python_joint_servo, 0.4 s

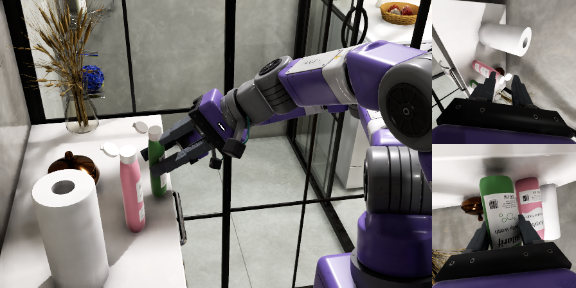R joints 112 72 79 96 -8 27 -94, 417 -538 99, 92 24 -32, -25 97 0, 59. L joints -71 52 -3 87 -71 45 7, 377 -330 279, 75 -25 -61, 58 -19 79, 35. Torso joints 367. Camera 431 416 791, -14 -82 -56, -99 16 0
right.servo_j([1.949, 1.253, 1.374, 1.670, -0.141, 0.479, -1.642])
right.gripper.move(0.059)
left.servo_j([-1.234, 0.901, -0.046, 1.515, -1.238, 0.784, 0.116])
left.gripper.move(0.035)
torso.move(0.367)

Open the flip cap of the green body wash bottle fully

right.servo_j([1.654, 1.297, 1.337, 1.078, -0.148, 0.860, -1.649])
right.gripper.move(0.050)
left.servo_j([-1.237, 0.861, -0.011, 1.514, -1.176, 0.837, 0.056])
